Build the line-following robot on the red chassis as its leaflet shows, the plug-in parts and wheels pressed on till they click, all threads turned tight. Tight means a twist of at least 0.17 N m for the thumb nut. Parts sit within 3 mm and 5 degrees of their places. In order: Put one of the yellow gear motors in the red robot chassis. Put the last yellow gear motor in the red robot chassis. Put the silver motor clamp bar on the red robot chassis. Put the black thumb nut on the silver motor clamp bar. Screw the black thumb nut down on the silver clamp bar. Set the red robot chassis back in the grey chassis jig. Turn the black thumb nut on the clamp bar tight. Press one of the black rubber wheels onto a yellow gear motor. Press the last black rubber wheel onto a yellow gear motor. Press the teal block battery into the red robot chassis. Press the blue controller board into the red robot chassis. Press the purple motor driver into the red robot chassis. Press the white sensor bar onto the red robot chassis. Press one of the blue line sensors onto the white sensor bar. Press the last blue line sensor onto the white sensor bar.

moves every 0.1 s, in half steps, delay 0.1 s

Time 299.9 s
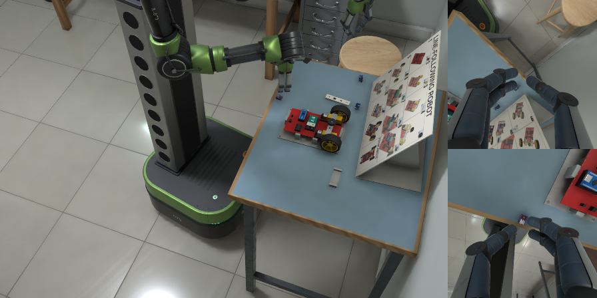C553 R536799538498600496506497400016t500483646i512516647m488516647e452743515 L601781583499600500594500535012t500514645i512485646m488485646e505743605

Lt500498499i500503499m500503499
Lt500501500i500500501m500500501
Lt500497500i500502500m500503500
R498504499 Lt500497499i500502499m500502499
R496512498 Lt500502501i500500501m500500501
R496524500 Li500499501m500499501
R496534500
R496540500
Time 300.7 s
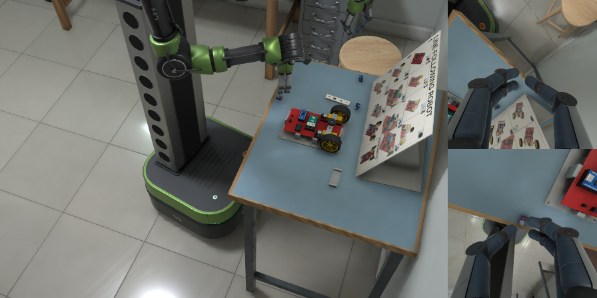C553 R536801538498600496506497400016t500483646i512516647m488516647e452743515 L601781583499600500594500535010t500514645i512486647m488486647e505743605

R496542500
R496536498
R498528499
R498518499
hold
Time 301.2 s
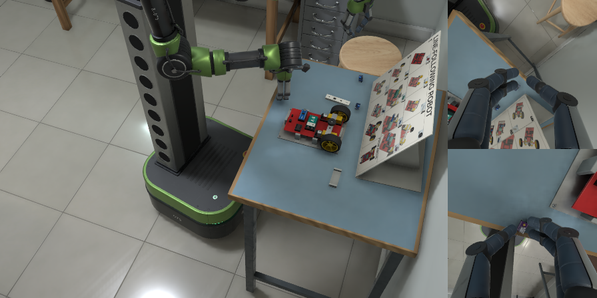C553 R536809538498600496506497400016t500483646i512516647m488516647e452743515 L601781583499600500594500535012t500515645i512486647m488486647e505743605

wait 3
R497500501
R496500500
hold
hold
R497500501
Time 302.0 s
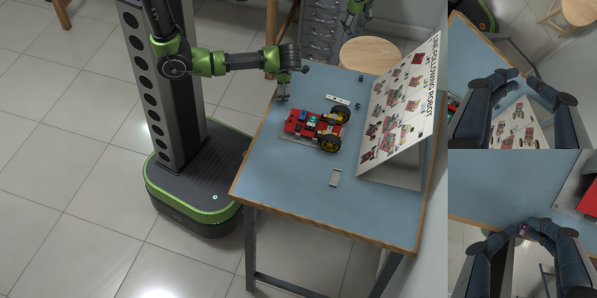C553 R535810538498600496506497400016t500483646i512516647m488516647e452743515 L601781583499600500594500535012t500515645i512486647m488486647e505743605

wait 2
Rt500508500m500482493
hold
Rm500483492
Rt500507499m500483491
Rt500511497
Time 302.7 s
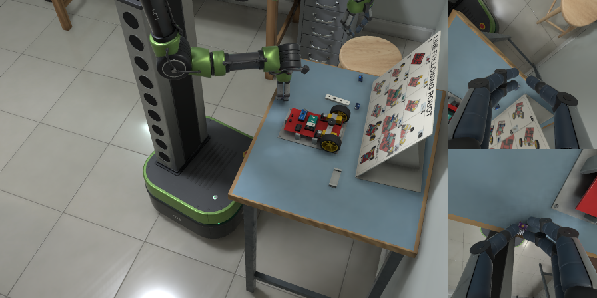C553 R535810538498600496506497400008t500486647i512516647m488507644e452743515 L601781583499600500594500535012t500515645i512486647m488486647e505743605

Rt500515495
Rt500519492
Rt500521490
Rt500521488
hold
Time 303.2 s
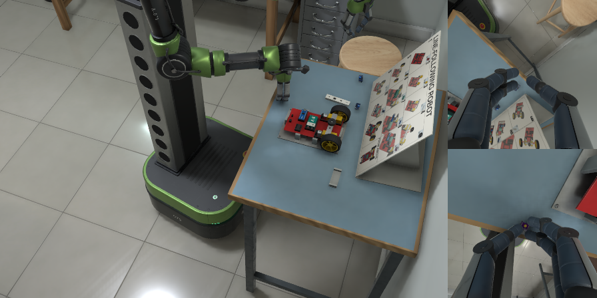C553 R535810538498600496506497400004t500493645i512516647m488511646e452743515 L601781583499600500594500535012t500515645i512486647m488486647e505743605

hold
hold
R498482499500504500500 L493496487492496503500
R500462496500510500500 L488496471483490507500
R504446484499524502500 L480494443470482514500
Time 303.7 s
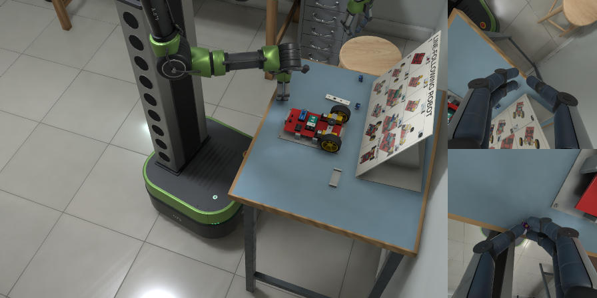C553 R535809538498600496505497400003t500494644i512516647m488512646e452743515 L601781582499600498593502536012t500515645i512486647m488486647e505743605

R507440470499540502500 L471494416461474518500
R512444455496556503500 L464494391455466526500
R516450443496564503500 L458494377451460533500
R517458437496568503500 L457494370453454539500
R519464433496568503500 L456496367456452542500
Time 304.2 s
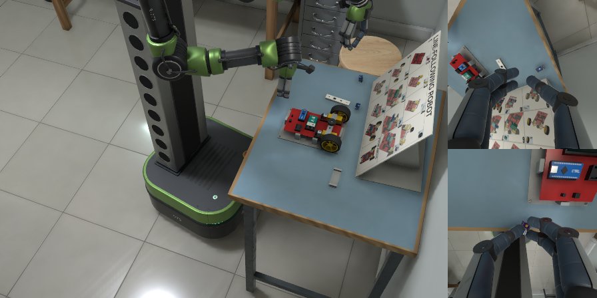C553 R538798530495600496472495404003t500494644i512516647m488512646e450743514 L594780562487594468581529551012t500515645i512486647m488486647e509743604

R519470433496568503500 L455498369460450547500
R519474433496570503500 L455500369465450550500
R519478433496570503500 L455500369473448553500
R520482431496570503500 L454502366481448555500
R520486430496568503500 L454506362489448557500
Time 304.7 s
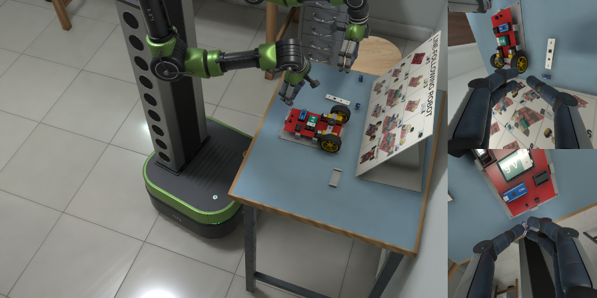C553 R542792516491600498429492430003t500494644i512516647m488512646e449743513 L586779533476575438544565562012t500515645i512486647m488486647e517742599

R519492429496568503500 L452510358495448558500
R519500429496568503500 L451516355501450559500
R519508429495568502500 L452524358508452558500
R517520441495562502500 L458538384512460551500
R512532455495552502500 L470550415511468539500
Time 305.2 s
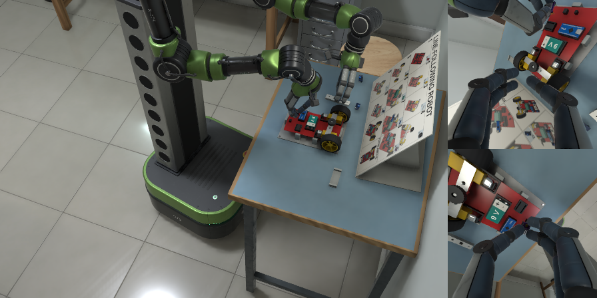C553 R547792501488599501405489472003t500494644i512516647m488512646e452743512 L576783503472563428491573567012t500515645i512486647m488486647e526739588

R507542474497534501500 L482556452508480524500
R501542489 L490550479
R498528499 L496538495
R497514501 L497524501
L499514502
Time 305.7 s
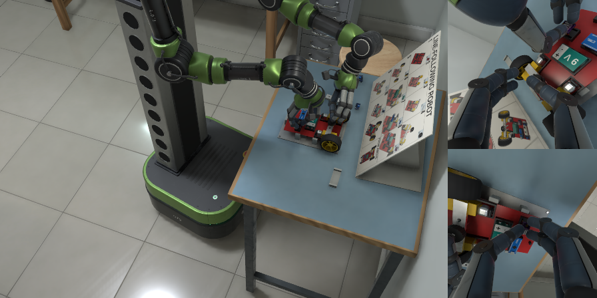C553 R548799497488599503401488491003t500494644i512516647m488512646e453743512 L574793495471562427473568568012t500515645i512486647m488486647e531736581

L499508502
hold
L500506500
Lt500504502
hold
Lt500505503
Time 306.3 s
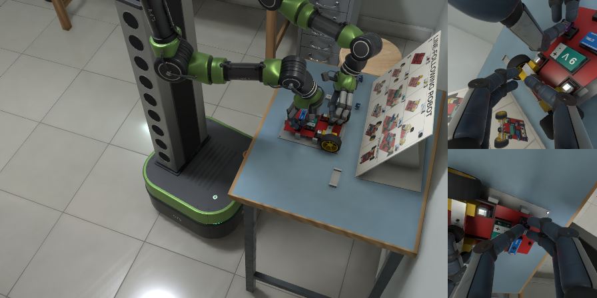C553 R548800497488599502401488491003t500494644i512516647m488512646e453743512 L573794495471562427473568568009t500512644i512486647m488486647e531736581

Lt500506503
Lt500507503
R500500500
Lt500508503
R502500501 Lt500509503
hold
Lt500510502
hold
Lt500511503
hold
R498500499500502500500 Lt500511503
R497502501502502501500
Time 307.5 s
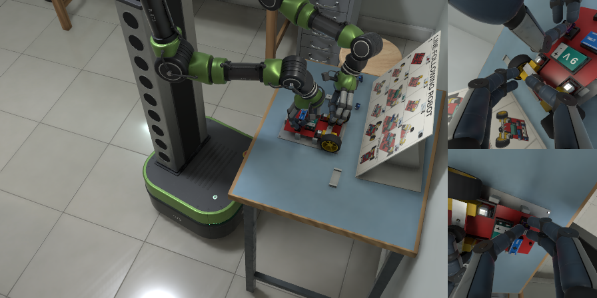C553 R549800497488599502401488491003t500494644i512516647m488512646e453743512 L574793495471562427473568568010t500513645i512486647m488486647e531736581

R497504501 Lt500511503
R497506501502502501500
Lt500512503
hold
hold
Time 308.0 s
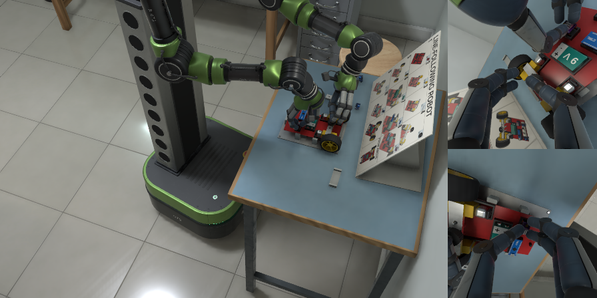C553 R548801497487599503401488492003t500494644i512516647m488512646e453743512 L574793495471562427473568568011t500514645i512486647m488486647e531736581

R501500503498500499500
R500502504 Lt500512504
R500504504497500501500
R499504502 Lt500513504
R499504502
R500506500
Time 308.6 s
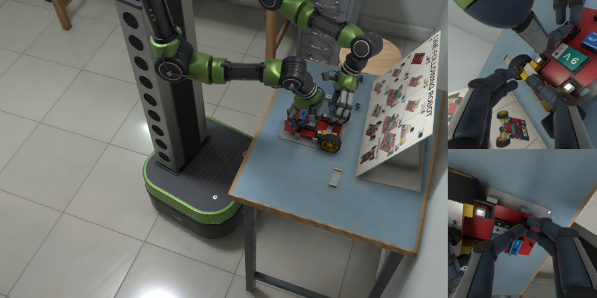C553 R548801497487599502401487492002t500495643i512516647m488513646e453743512 L574793495471562427473568568011t500514645i512486647m488486647e531736581

hold
R498508499
R497510501
R497512501
R497516501 Lt500513504
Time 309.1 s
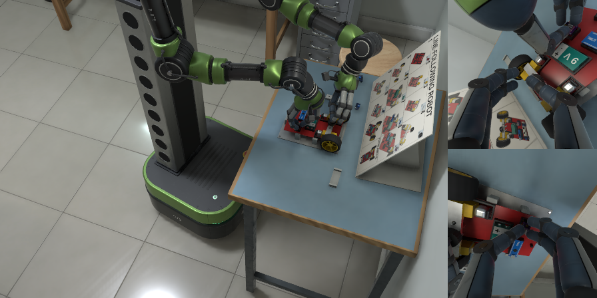C553 R548802497487599502401487493002t500495643i512516647m488513646e454743512 L574793495471562427473568568011t500514645i512486647m488486647e531736581

R498518499
R498520499t500492504 Lt500514503
R496522498t500487506
Rt500484507
Rt500484507
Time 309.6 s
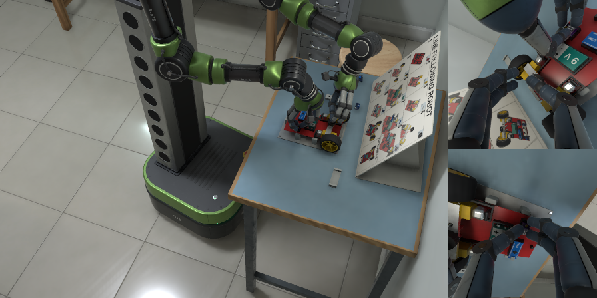C553 R548803497487599502401487492003t500494644i512516647m488512645e454742512 L574793495472562427473568568012t500515645i512486647m488486647e532735581

R500514500t500483507
R500508500t500482507
Rt500480507
Rt500479506
Rt500485505
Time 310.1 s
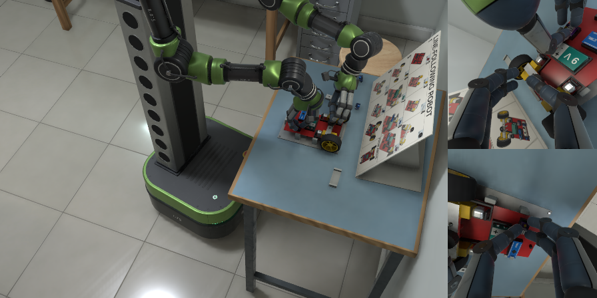C553 R548802497487599502401488492004t500491646i512516647m488510646e453743512 L574793494472562427473568568012t500515645i512486647m488486647e531736581

R502500501 L502500501500500500500
hold
L502502501
Rt500489504
Rt500490503 Lt500510503
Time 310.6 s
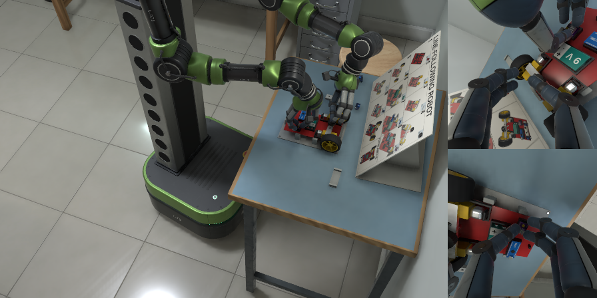C553 R547802497487599502401487492007t500488647i512516647m488508645e453743512 L574792494472562427473568568015t500518646i512486647m488486647e532736581

Rt500501500m500509500 Lt500509503
Rt500501499m500511501 Lt500508502
Rm500511501 Lt500507502
Rm500512502
Rm500503501 Lt500507502
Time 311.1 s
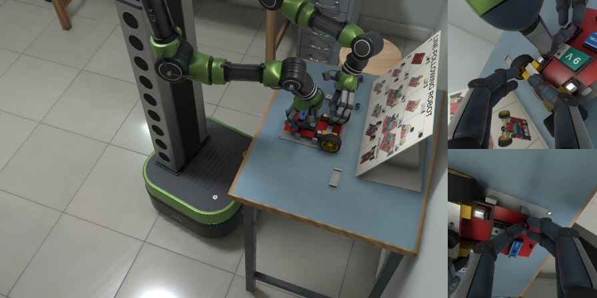C553 R548802497487599502401487492007t500491646i512516647m488515644e453743512 L574792494471562427473568568015t500518646i512486647m488486647e532736581

Rm500499501 Lt500506502
R500502500m500495500
Lt500506501
Lt500506501
Lt500505501
hold
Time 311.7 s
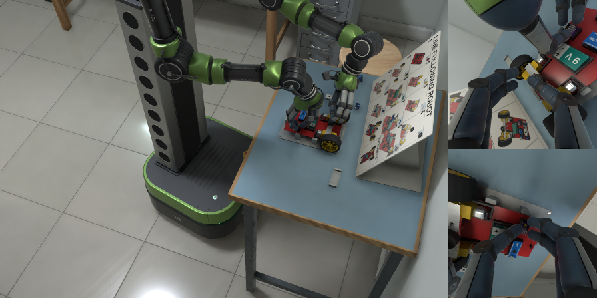C553 R548802497487599502401487492007t500491646i512516647m488514645e453743512 L574793494471562427473568568014t500517646i512486647m488486647e531736581

Lt500505501
hold
Lt500504501
hold
R500498500
R500494500 Lt500504501
R500488500
R499482502t500497501 Lt500503501
R499484502
Rm500500501
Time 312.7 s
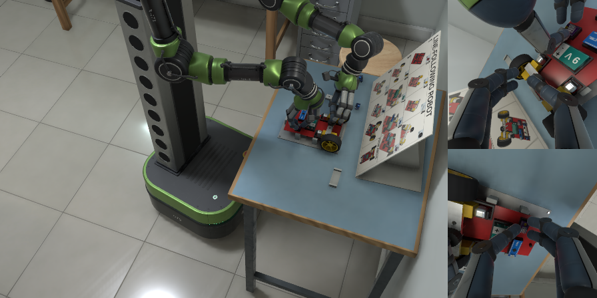C553 R548801497487599502401487492009t500489647i512516647m488514645e453743512 L574793494471562427473568568013t500516646i512486647m488486647e531736581

hold
Rm500500501
Rm500500501 Lt500503501
hold
R500498500
R500496500
R497494501
R493492501
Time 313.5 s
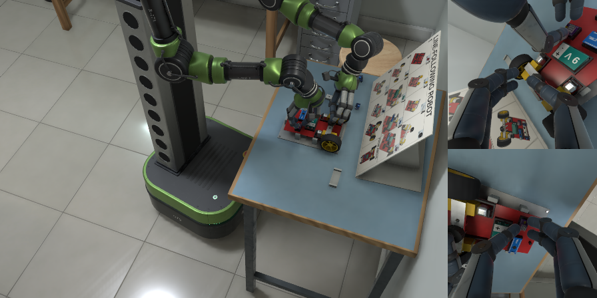C553 R548799497487599502401487492010t500488647i512516647m488515646e453743512 L574793494471562427473568568013t500516645i512486647m488486647e531736581

R487494503
R482494504
R479496505 Lt500502502
R480500503
R483504502 Lt500502501
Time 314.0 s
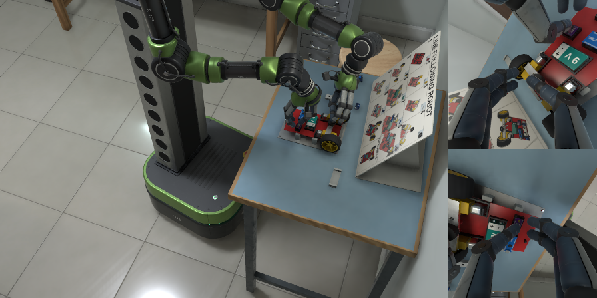C553 R545798497487599502401487493010t500488647i512516647m488515646e451743512 L574793494471562427473568568012t500515646i512486647m488486647e531736581

R488506501
R493508501
R497510501
R497512501
R497514501
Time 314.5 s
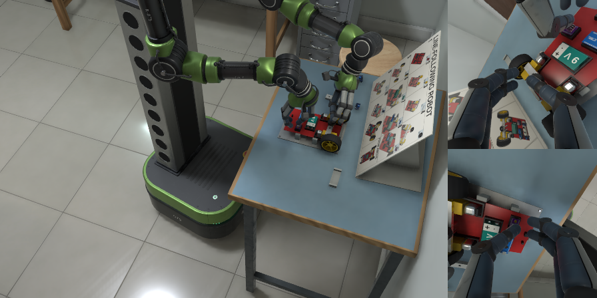C553 R544799497488599502401488493009t500489646i512516647m488515646e449743513 L574793495471562427473568568012t500515646i512486647m488486647e531736581

R497516501
hold
R495512502 Lt500503500
R493506501
R493500501
R493492501
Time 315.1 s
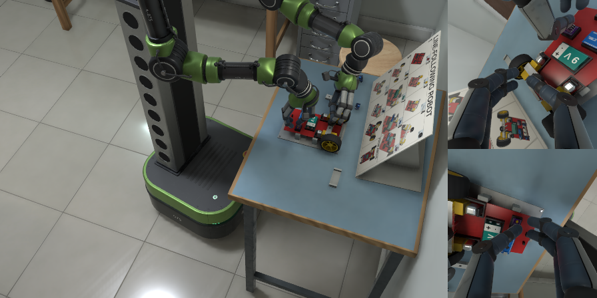C553 R544799498488599502401488493007t500491645i512516647m488515646e449743513 L574793494471562427473568568012t500515645i512486647m488486647e531736581

R495488502 Lt500503501
R497488501
hold
hold
hold
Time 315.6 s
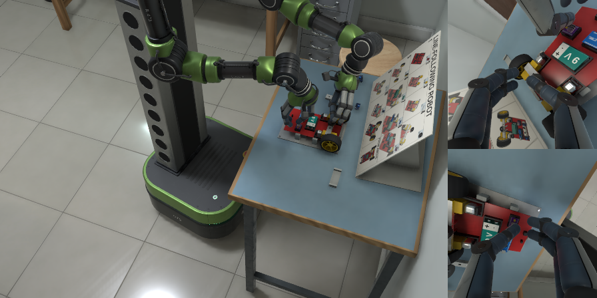C553 R544798498487599502401487493010t500488647i512516647m488515646e449743513 L574793494471562427473568568012t500515645i512486647m488486647e531736581

hold
hold
Rt500497499i500498500 L500480500
R499496502 L500460504499496497500
R499480502 L504446522496482494500t500501501
R503458499503496499500t500499499 L507442544493464492500t500498500
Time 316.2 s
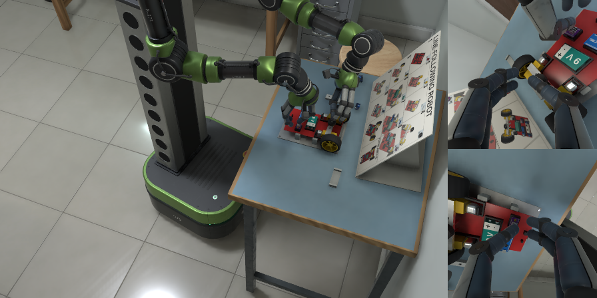C553 R544797497487599502401487492012t500486646i512515647m488515646e449743513 L575789495473562426472568568015t500518646i512486647m488486647e531736581

R522438491513480497500 L509444565493444492500
R548428482522464496500 L512448573493432496500t500498499
R575434471531448496500 L513458574496426503500
R593448463537440494500 L515466571497424510500
R605464457541434494500 L517474567499424515500
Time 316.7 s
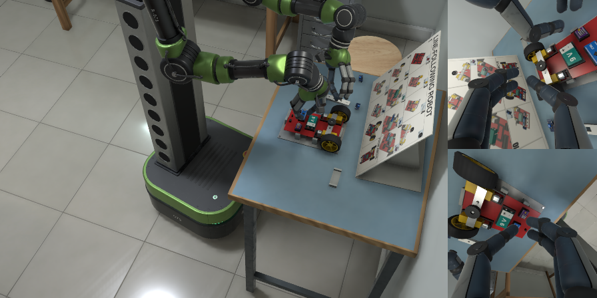C553 R552786495487598512405491471012t500485645i512514647m488515646e458742509 L578779508508560420449571549012t500515645i512486647m488486647e517742596

R608474457542434492500 L515478566500424518500
R602478458539438493500 L513484563500424522500
R590482465535448493500 L510488559500428522500
R559486477523466494500 L506492541500450518500
L503496524
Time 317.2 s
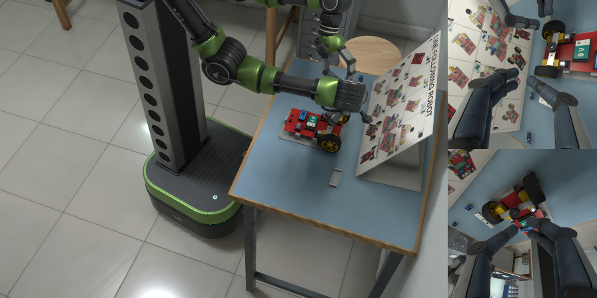C553 R574781487480593532427508432012t500485645i512514647m488515646e490728494 L582775521539564434423562513012t500515645i512486647m488486647e505743605

R506498496504494497500
R500498500
hold
hold
Lt500503501i500497501m500497501
Lt500514504i500483504m500483504
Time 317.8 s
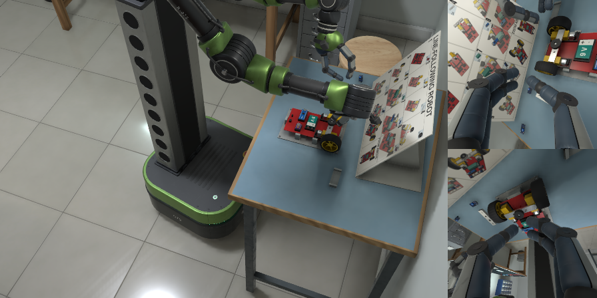C553 R576780486480592534430511429012t500485645i512514647m488515646e496723490 L582775523542565436420560508012t500515645i512486647m488486647e503743606

Lt500534506i500466505m500465505
Lt500545502i500452501m500453501
Lt500542497i500462498m500458496
Lt500528495i500473495
Lt500515496i500485496m500485496
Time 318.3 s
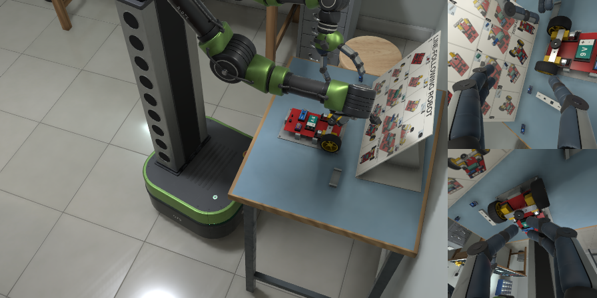C553 R576780486480592534430511429012t500485645i512514647m488515646e496723490 L582775523542565436420560508102t500559650i512441651m488441651e503743606

Li500491497
Lt500503499
R504498497503496499500 L500496509500486504500t500493499i500507499m500508499
R514496491507488499500 L503492524500464513500t500489500i500512500m500512500
R520496488510484498500 L508492538502444523500t500490499m500511499
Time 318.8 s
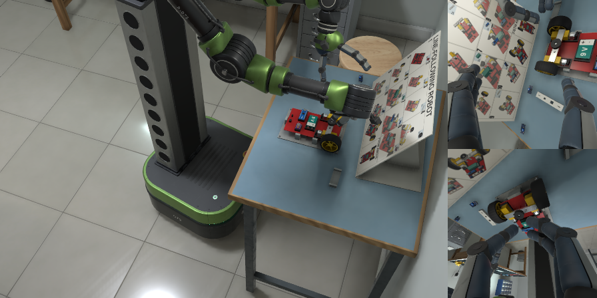C553 R576780486480592534430511429012t500485645i512514647m488515646e496723490 L582775523543565437420559507126t500573646i512428647m488428647e503743606

R521494490510484498500 L512498547501434530500t500490499i500510499m500510499
R513496496507488499500 L513502549501430534500t500490499i500510499m500511499
L513506549500430536500t500489500i500511500m500512500
L512510547500430536500t500488500i500512500m500513500
L511514544499432538500t500488497i500512497m500513495
